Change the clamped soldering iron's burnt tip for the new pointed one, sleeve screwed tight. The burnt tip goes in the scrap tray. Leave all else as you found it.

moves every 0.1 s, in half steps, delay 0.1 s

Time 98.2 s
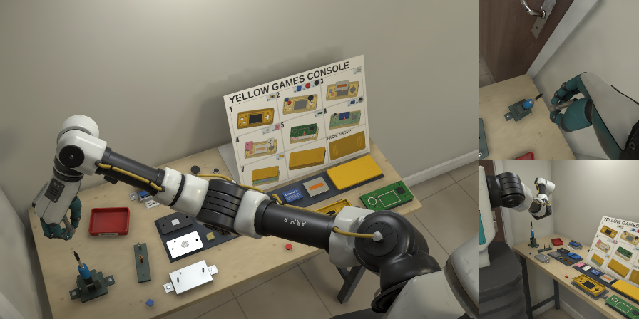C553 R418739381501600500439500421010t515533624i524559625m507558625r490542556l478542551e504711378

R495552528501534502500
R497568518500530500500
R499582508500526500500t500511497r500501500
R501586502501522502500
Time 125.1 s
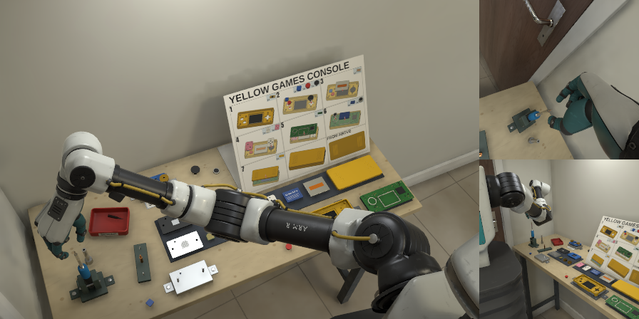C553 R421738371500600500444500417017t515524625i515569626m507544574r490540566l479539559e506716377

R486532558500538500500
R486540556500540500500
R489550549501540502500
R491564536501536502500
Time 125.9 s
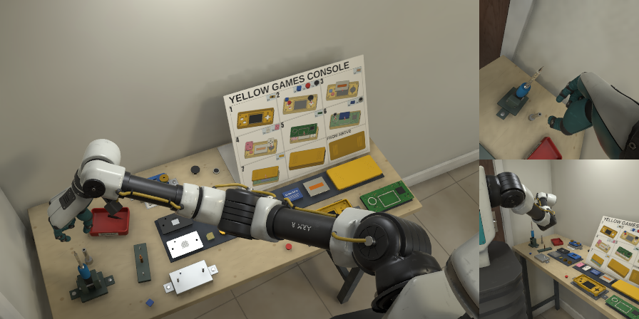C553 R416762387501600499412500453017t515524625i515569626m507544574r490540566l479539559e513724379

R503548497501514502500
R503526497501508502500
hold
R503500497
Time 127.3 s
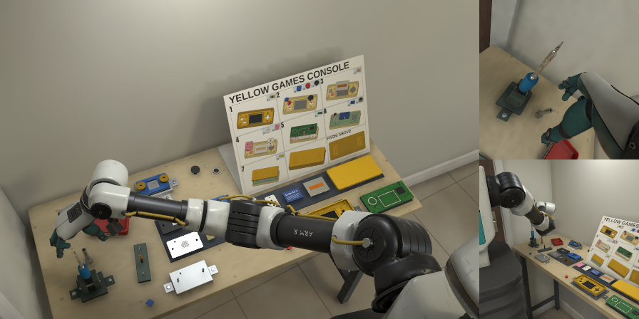C553 R416771387500600500408500461095t515490624i522605625m504595626r490540566l479539559e515728378

Ri501500500
Rt500506501i500496501m501498499
R504512499t499518502i500487501m500489500
R506534498m500489500
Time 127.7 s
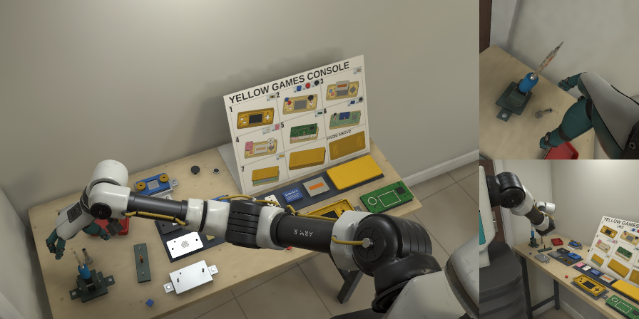C553 R416772387500600500408500461095t516492624i524601626m507603625r490540566l479539559e515728377

R506556498t500513500i500493499m500488500
R503568497t500510500i500492499m500489500
R503560497t500513500i500490500m500488500
R503546497t500513500i500489500m500488500
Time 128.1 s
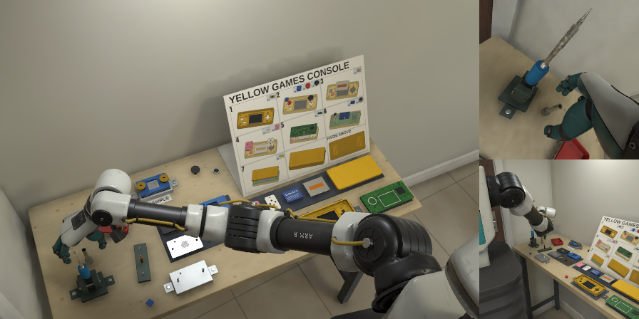C553 R417784387500600500408500461063t515510625i524588626m507587626r490540566l479539559e514729374

R504530499i500488500m500488500
R504520499t500502500i500490500m500495500
R503510497t500502500i500494500m500494500
Ri500499500m500498500
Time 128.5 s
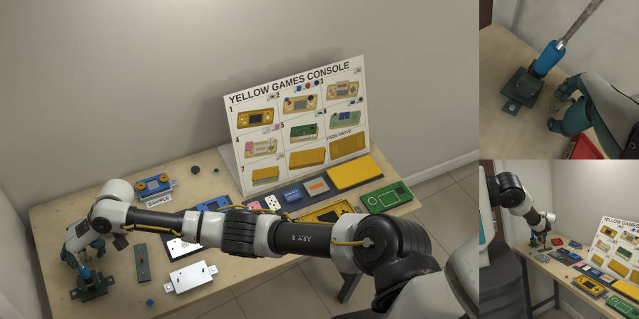C553 R417790387500600500408500461040t515520625i524574626m506575626r490540566l479539559e513729372

Rt500503499i500500499m500497499r500500498l500500499
Rt500501500i500499500m500499500r499500500l500500501
Rr500500501
Rt500504500i500496500m500495500r500500501l500500501
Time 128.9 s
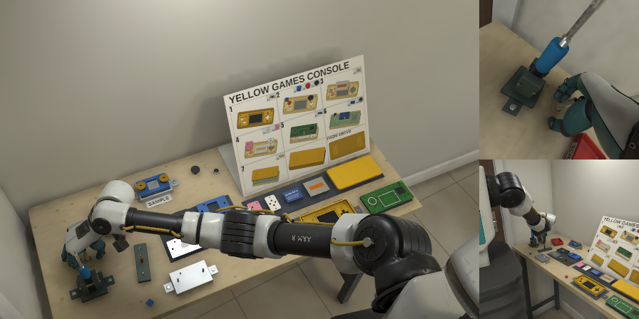C553 R417791387500600500408500461036t515522624i524572625m506572625r490540566l478539560e513729372

Rt500505500i500495500
Rt500505500i500495500m500495500
Rt500504500i500495500m500495500
Rt500504500i500495500m500495500
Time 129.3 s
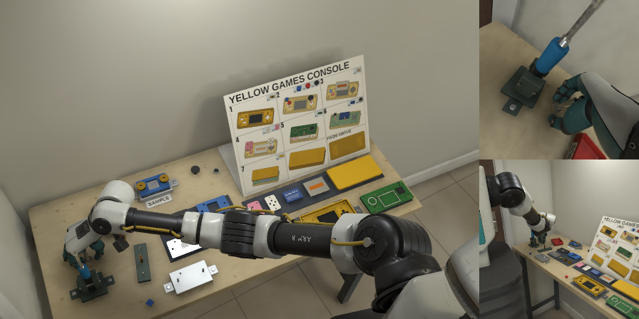C553 R417791387500600500408500461024t515528624i524566625m506566625r490540566l478539560e513729372

Rt500504500i500495500m500495500
Rt500504500i500495500m500495500
Rt500504500i500495500m500495500
Rt500504500i500494500m500495500
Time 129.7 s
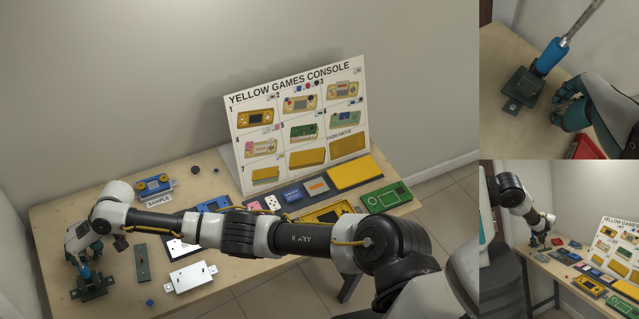C553 R417791387500600500408500461013t515532625i524560626m506560625r490540566l478539560e513729372

Rt499500500i500494500m500495500
Rt500504499i500498499m500499499l501500499
Rt501509497i499498498m500498498r500500498l501500498
R503490500t501515495i499497498m499497497r500500497l501500497
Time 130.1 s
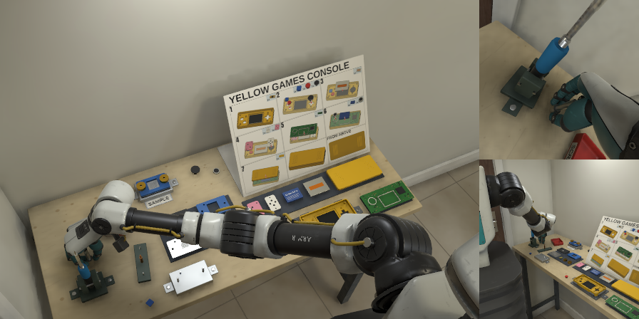C553 R417791387500600500408500461011t515532625i524558625m507558625r490540566l479539559e513729372

R503476500500498500500t501512496m499495498r500500497
R503456497500494500500i499494498r500500497l501500497
R503430497500484500500m500494498r500500497
R504408499500476500500r500500497l500500498
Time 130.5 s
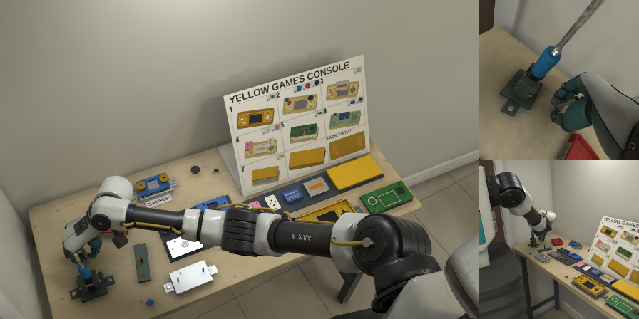C553 R417784387500600500410500457009t516535624i524559625m506558625r490540562l479539556e513728375

R503392500500470500500r500500497l500500498
R505388496500468500500
R504390489500468500500r500501497l500501498
R507396484500468500500
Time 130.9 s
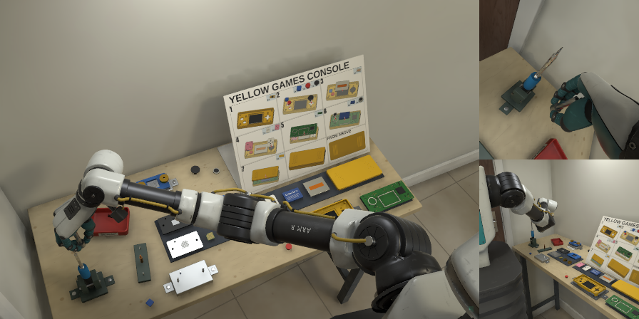C553 R417763386500600500421500439009t516535624i524558625m506558625r490540559l479540553e510721379

R509406477500466500500
R511420473500464500500r499501499l500501499
R510426465499462498500
R512430461499462498500
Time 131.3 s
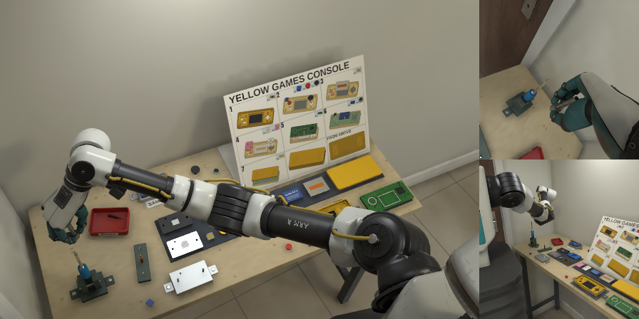C553 R418746381499600500439500421009t516535624i524558625m506558625r490541557l478541552e505714378

R514434457500462500500t500509497r500501499l500501499
R514438457500462500500
R514444460500464500500
R511462467500470497500
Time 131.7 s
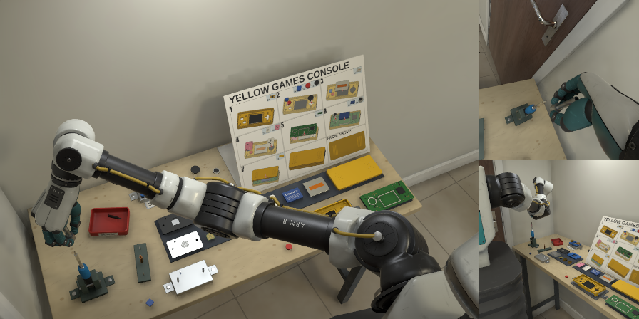C553 R420734373499600500461500408009t516534624i524558625m506558625r490542556l478542551e500708374

R511498475502480499500
R507526484500490500500
R506534492
R505524496
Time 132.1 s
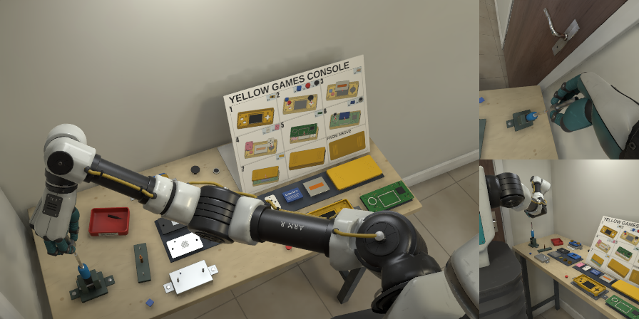C553 R421737370500600500471500404009t516534624i524558625m506558625r490542556l478542551e499708371

hold
R503500497
hold
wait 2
R503498497
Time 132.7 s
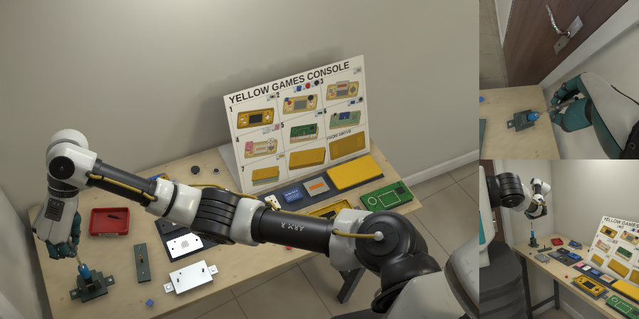C553 R421739370500600500470500404009t516534624i524558625m506558625r490542556l478542551e499709371

R503502497
R503506497
R503506497
R503508497
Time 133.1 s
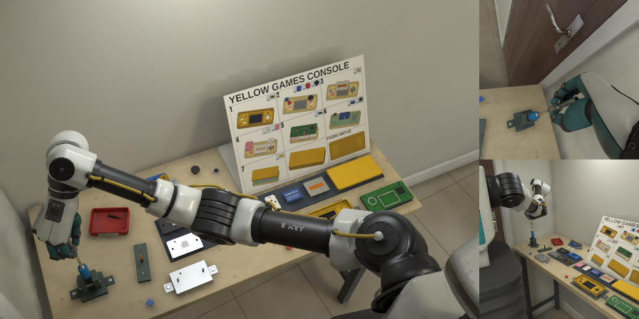C553 R421741370500600500470500405009t516534624i524558625m506558625r490542556l478542551e499710371

R504508499
R504508499t499509497i498494498m500494497r500501500
R504508499
R503508497
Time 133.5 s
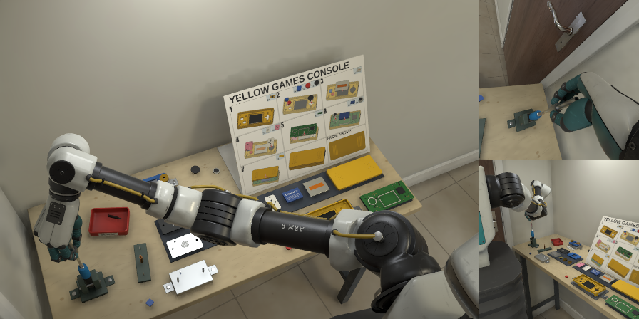C553 R421743370500600500470500404009t515534624i524558625m506558625r490543556l478542551e500710371

R503508497
R503508497
R504508499
R504506499
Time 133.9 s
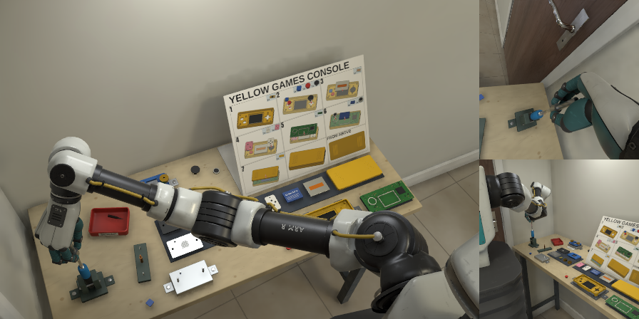C553 R421746370500600500470500405009t515534624i523558625m506558625r490543556l478542551e500711371

R504506499
R506504498
R506504498
R503500497
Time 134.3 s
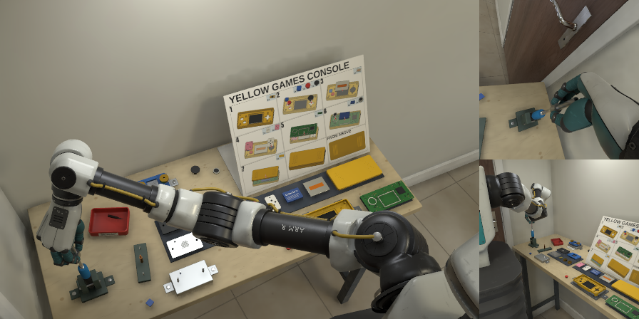C553 R422748370500600500470500404009t515534624i523558625m506558625r490543556l478542551e500712371

R502500496
R500498497
hold
R504496502
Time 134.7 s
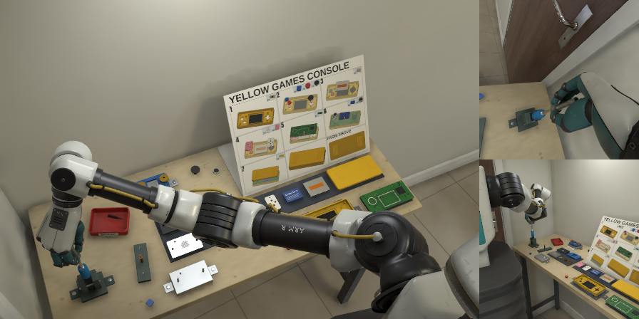C553 R421748370500600500470500404009t515534624i523558625m506558625r490543556l478542551e500712371

hold
R506496501
R507496499
R507496496
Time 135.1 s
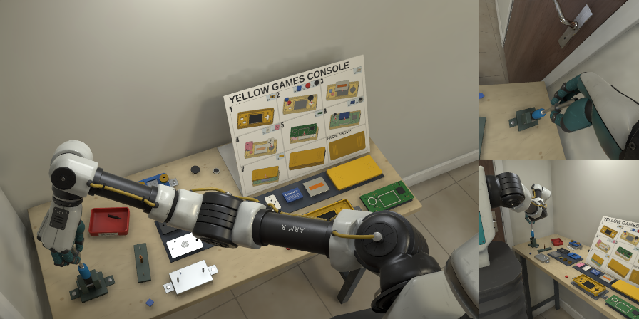C553 R422748370500600500470500404009t515534624i523558625m506558625r490543556l478542551e501712371

hold
R502496496
R499496496
hold
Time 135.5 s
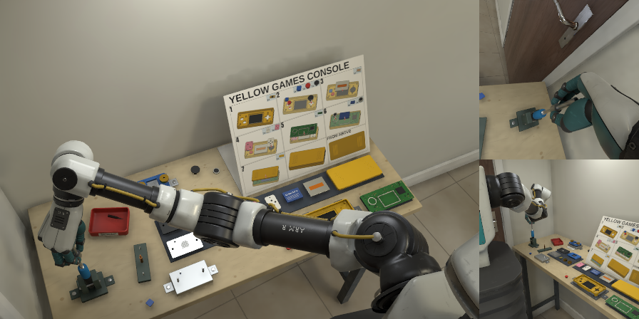C553 R421748370500600500470500405009t515534624i523558625m506557625r490543556l478542551e500712371

R502496499
R504496502
hold
R506496501
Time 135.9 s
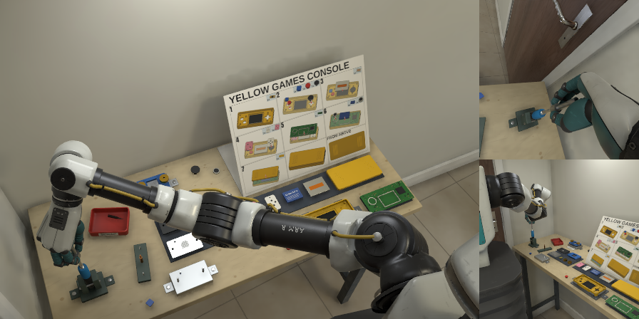C553 R421748370500600500470500404009t515534624i523558625m506558625r490543556l478542551e500712371

R506496498
hold
R505498496
R503498497
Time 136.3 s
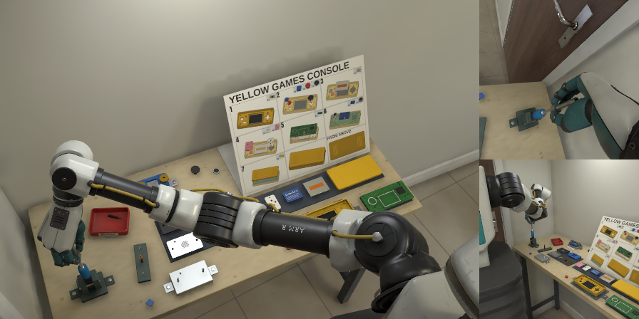C553 R422748370500600500470500405009t515534624i523558625m506557625r490543556l478542551e501712371

R503500497
hold
R503500497
hold
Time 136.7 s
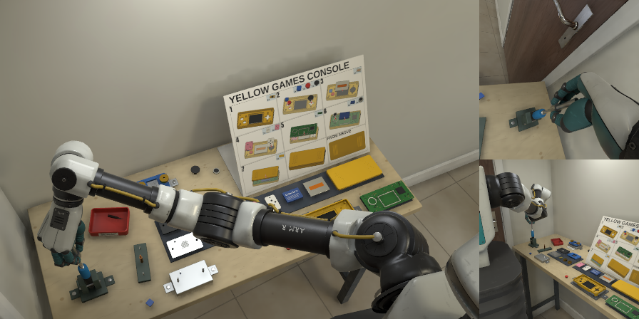C553 R421748370500600500470500405009t515533624i523557625m506557625r490543556l478542551e500712371

hold
hold
R503494497
R505492496
R503492495
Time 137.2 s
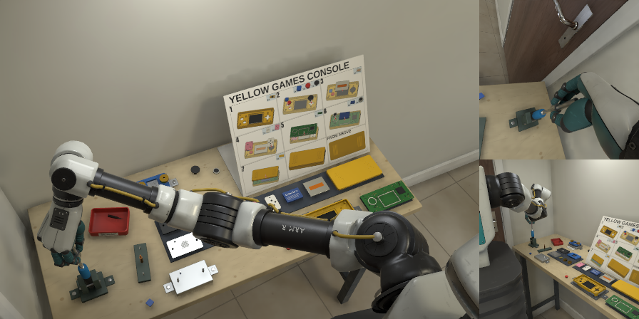C553 R421748370500600500470500405009t515533624i523557625m506557625r490543556l478542551e500712371

hold
R505494496
R506496498
R507498499
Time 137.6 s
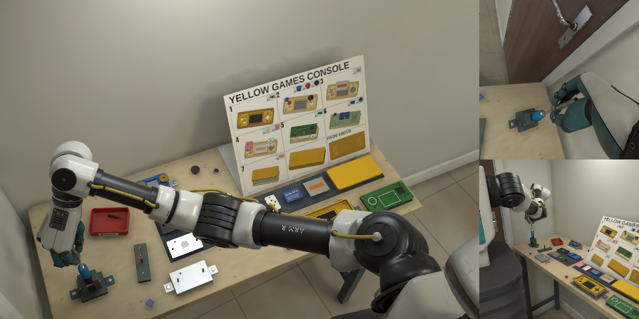C553 R422748369500600500470500404009t515533624i523557625m506557625r490543556l478542551e501713371

R506498501
R503496503
hold
R499496498
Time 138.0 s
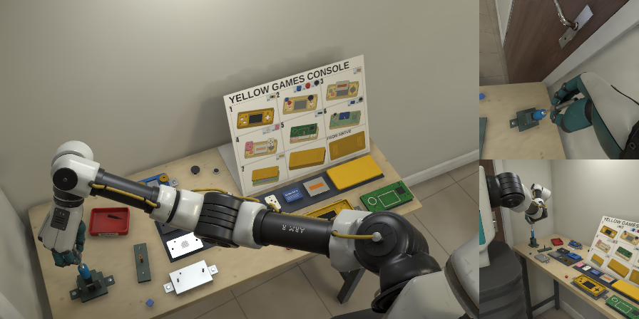C553 R422748370500600500470500405009t515533624i523558625m506557625r490543556l478542551e501712371

R499496496
R501496494
R503496495
R506496495
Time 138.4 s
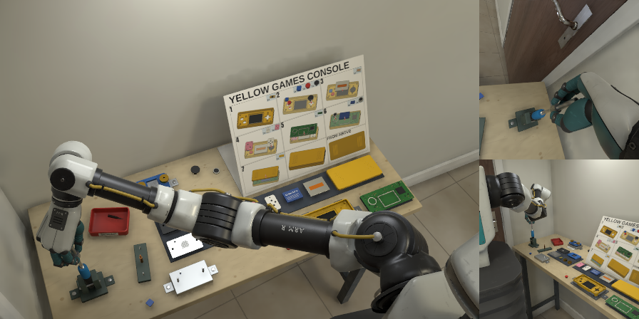C553 R421748369500600500470500404009t515533624i523557625m506557625r490543556l478542551e500712370

R507496496
R508496501
R507496502
R504496502
